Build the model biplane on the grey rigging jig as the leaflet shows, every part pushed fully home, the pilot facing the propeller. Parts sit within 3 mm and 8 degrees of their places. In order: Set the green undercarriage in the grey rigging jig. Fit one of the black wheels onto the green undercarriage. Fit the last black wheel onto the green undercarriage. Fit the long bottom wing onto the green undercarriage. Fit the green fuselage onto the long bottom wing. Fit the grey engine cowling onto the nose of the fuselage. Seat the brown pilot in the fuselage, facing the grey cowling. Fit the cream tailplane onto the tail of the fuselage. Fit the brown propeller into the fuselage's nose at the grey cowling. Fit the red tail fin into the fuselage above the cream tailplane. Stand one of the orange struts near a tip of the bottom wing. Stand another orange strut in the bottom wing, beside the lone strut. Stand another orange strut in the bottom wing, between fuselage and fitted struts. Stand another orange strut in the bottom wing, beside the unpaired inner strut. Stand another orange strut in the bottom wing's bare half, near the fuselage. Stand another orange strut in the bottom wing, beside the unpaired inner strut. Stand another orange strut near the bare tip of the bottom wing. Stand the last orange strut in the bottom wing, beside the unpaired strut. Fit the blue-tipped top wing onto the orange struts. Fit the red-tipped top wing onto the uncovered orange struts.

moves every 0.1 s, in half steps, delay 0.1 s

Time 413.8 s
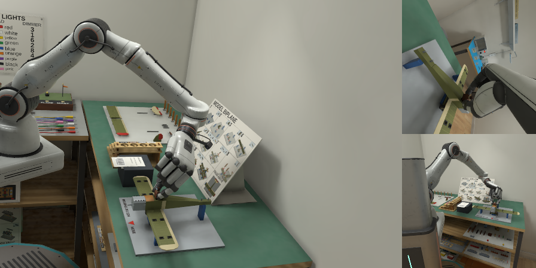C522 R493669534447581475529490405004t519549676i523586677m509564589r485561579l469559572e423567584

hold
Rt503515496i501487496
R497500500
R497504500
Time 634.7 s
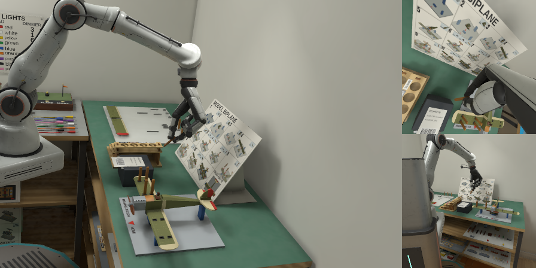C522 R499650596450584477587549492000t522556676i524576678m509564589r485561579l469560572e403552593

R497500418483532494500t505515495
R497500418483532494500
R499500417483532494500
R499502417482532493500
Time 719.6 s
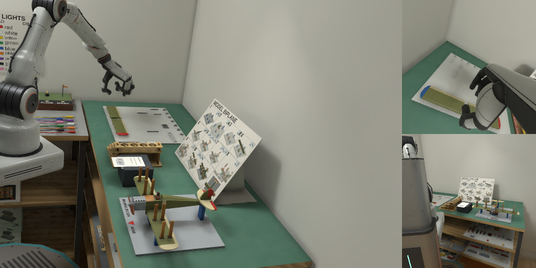C522 R419668749493599511597504526032t522530660i522604661m509561605r486557594l470556585e373558637

R482548561508490500500
R489560540507492499500
R496562521
R499562510
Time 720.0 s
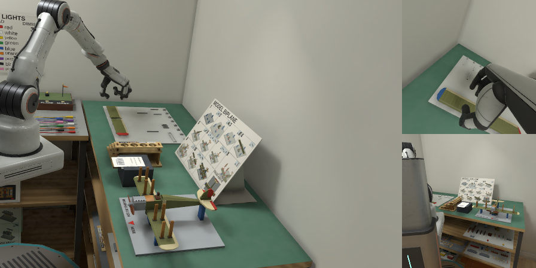C522 R416681759493599513595503532032t522530660i522604661m509561605r486557594l470556585e374566647

R500552503
R501544499
R501522499
hold
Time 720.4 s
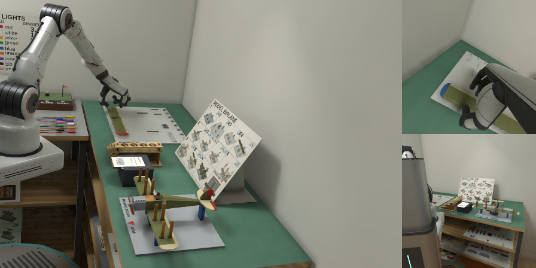C522 R416690760493599514595502532032t522530660i522604661m509561605r486557594l470556585e374570650

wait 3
R500498497
R501498496
R501498493
hold
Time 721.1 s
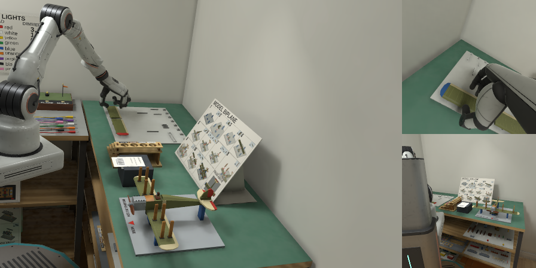C522 R416690760493599514595502532032t522530660i522604661m509561605r486557594l470556585e374569650

hold
hold
R501508493501498501500
R500520489
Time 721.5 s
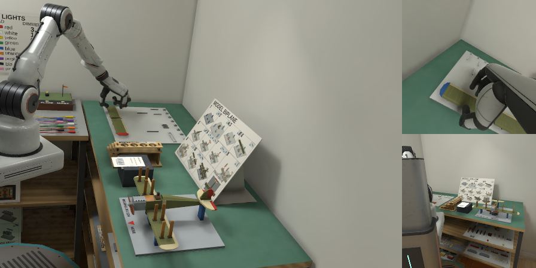C522 R416691759493599514595502532032t522530660i522604661m509561605r486557594l470556585e374569650

R501524490
R500522494
R500518497
R500512497
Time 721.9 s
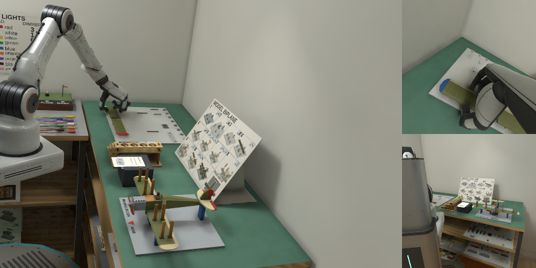C522 R416696758492599515594503533032t522530660i522604661m509561605r486557594l470556585e375571651

R500504497
Ri500499500
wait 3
R500502497
R500504497
Ri500498500
R500504497
hold
hold
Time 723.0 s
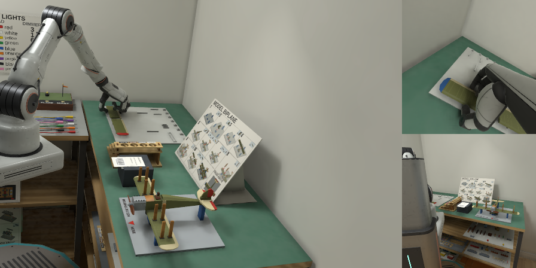C522 R416697758492599515594502533033t522529659i522604661m509561605r486557594l470556585e375571652

hold
R499498496
R499494496
R499492496
hold
Ri500499500
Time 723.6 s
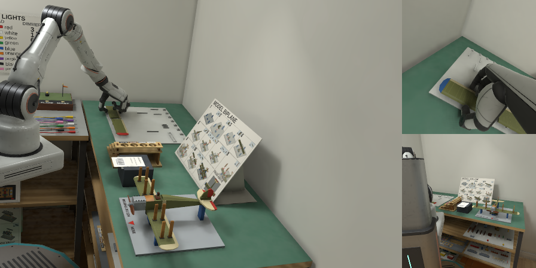C522 R416696758492599515594502533032t522529660i522603661m509561605r486557594l470556585e375571651

Rt501503495
Rt501505495i500501500
hold
Rt499499502i500499500
Rt499500502i500496499m500500499r500500498l500500499
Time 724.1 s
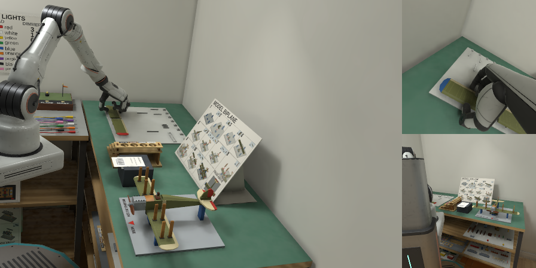C522 R416696758492599515594502533029t523533655i522604661m509561605r486557594l470556585e375571651

Rt500503501i501493498m500500495r500500496l501500496
Rt500503500i500497499r500500496
Rt501503499m500500495r500500496l501501496
Rm500500496r500500496l500501496
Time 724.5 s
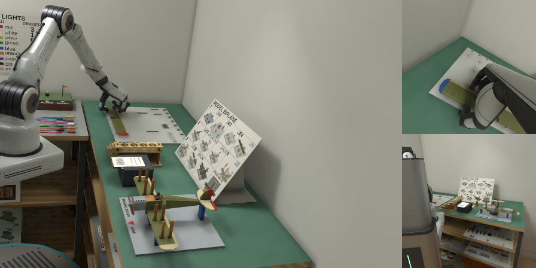C522 R416696758492599515594502533028t522532657i523601660m509561600r486557590l470556581e375571651

Rm500500496r500501496
Ri500498499m500501497l500501498
Rm500501498r499502498l500501498
hold
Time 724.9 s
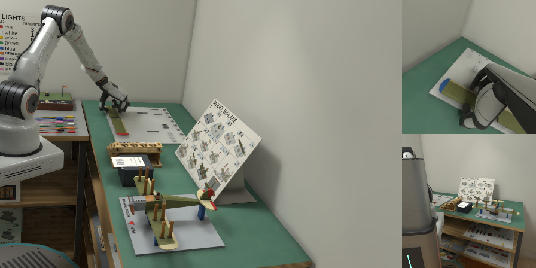C522 R416696758493599515594502533028t523532657i523601659m509563595r486558585l469558576e375571651

hold
R500492497
R503484497
R508480494t500503499i500497499m500500499r500501499
R514478492t500504499m500500498r500501498l501500499
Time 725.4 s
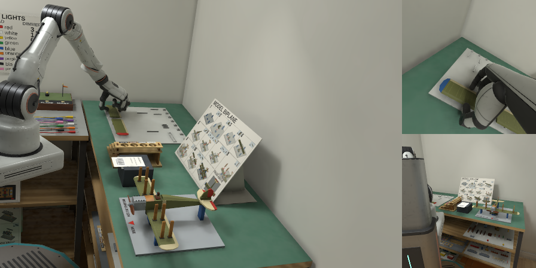C522 R417693758493599515594502533027t523533657i523601659m509563595r486559584l469558576e375570650

R516480490m500501496r500501497l500501498
R516482490r500501497l500501497
R510488493i501496499m500501497r500501497
Rr499502498
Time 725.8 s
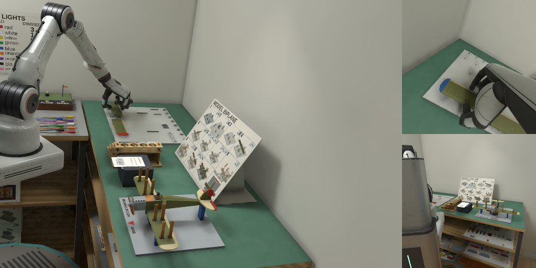C522 R420690756492599515594503533028t523533657i523601659m509564590r486560581l469559573e376568648

hold
Rm500500499
R500494497
R500476497
R500452494
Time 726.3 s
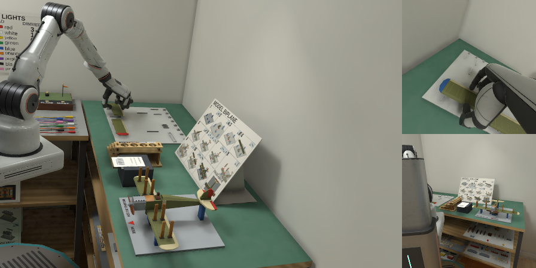C522 R420690756492599515594503533028t523533657i523601659m509564589r485561580l469559573e376567647

R504426487499500501500
R509414475494500503500
R517418452492502506500
R524436428489502508500
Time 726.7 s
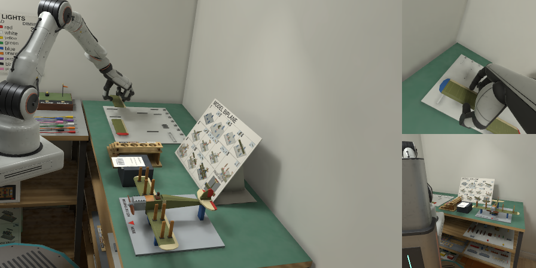C522 R421674752491599513595504532028t523533657i523601659m509564589r485561580l469559573e375559638

R531462412486504511500
R535480402483504511500
R534492401483504511500
R534494398484504513500
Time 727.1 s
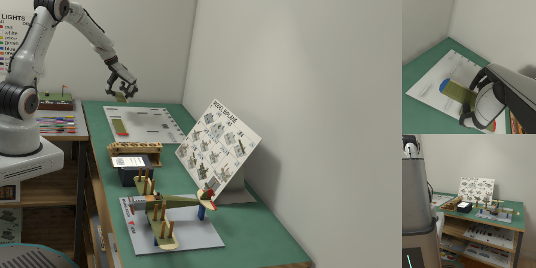C522 R427667733484599503595514529028t523533657i523601659m509564589r485561580l469559573e377553627

R534494395486504511500
R534494398486502511500
R535496397489502511500
R534496398492502511500
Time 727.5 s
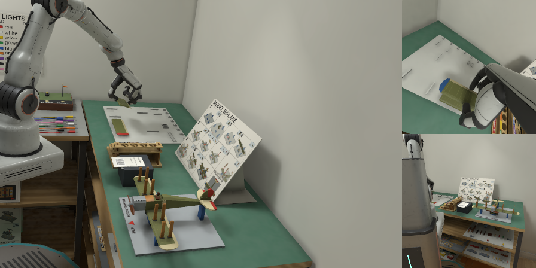C522 R434666711476597495594525525028t523533657i523601659m509564589r485561580l469559573e378549617

R533496397493500513500
R534494395496500513500
R534494395497500511500
R534494398499500510500
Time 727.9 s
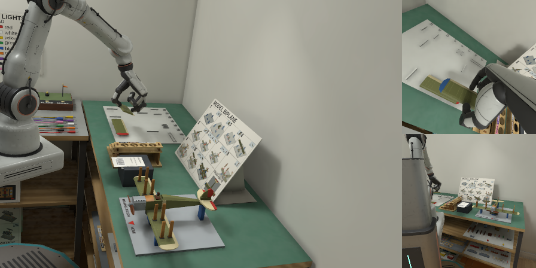C522 R441665689467594493591534523028t523533657i523601659m509564589r485561580l469559573e377546606

R534496395500500511500
R533496397501500510500
R533496397503498508500
R533496397503498506500
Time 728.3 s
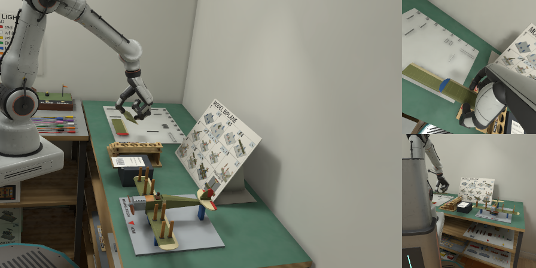C522 R448664667459591495588541525028t523533657i523601659m509564589r485561580l469559573e376544598

R531494398506498503500
R530494397507498501500
R530494394507498501500
R530496394507500499500
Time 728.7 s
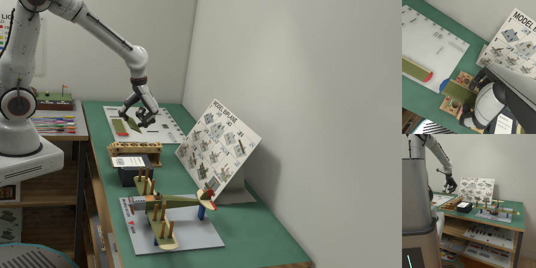C522 R455663645457590499586541529027t523533657i523600659m509564589r485561580l469559573e373543592

R530496397508500497500
R528496398508498494500
R527496397507498493500
R528494395508498492500
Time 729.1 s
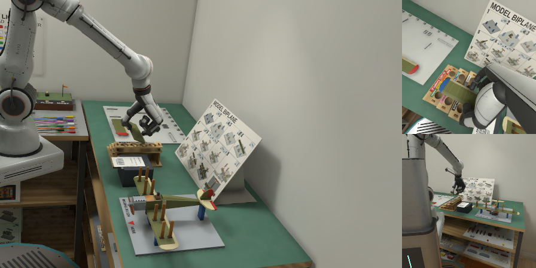C522 R462663623460591507587536532027t523534657i523600659m509564589r485561580l469559573e371543588

R528494398507500490500
R527496400504500487500
R524496400503500486500
R524494400504500484500
